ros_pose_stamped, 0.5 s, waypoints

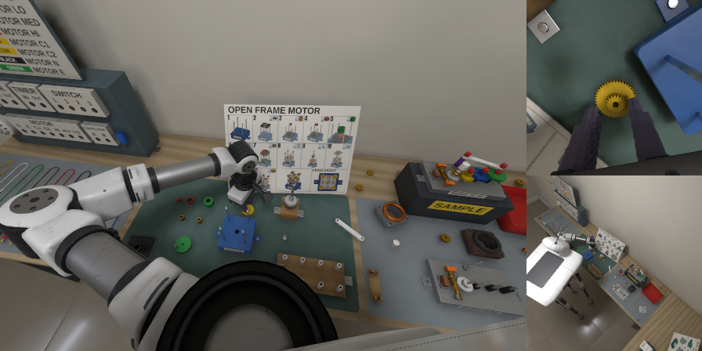R 615 -14 42, 0 0 -100, -79 61 0, 28. Base. Head -9 52. Camera 244 -11 664, 61 -9 -79, -15 -99 0
pose: {position: {x: 0.6146, y: -0.0137, z: 0.0420}, orientation: {x: -0.441, y: 0.898, z: 0.001, w: 0.002}}
gripper: {position: 0.0280}
base: {forward: 0.0000, left: 0.0000, turn_left: 0.000}
head: {pan: -0.150, tilt: 0.909}

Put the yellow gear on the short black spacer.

pose: {position: {x: 0.6126, y: -0.0131, z: 0.0227}, orientation: {x: -0.441, y: 0.897, z: -0.003, w: 0.000}}
gripper: {position: 0.0000}
head: {pan: -0.151, tilt: 0.909}
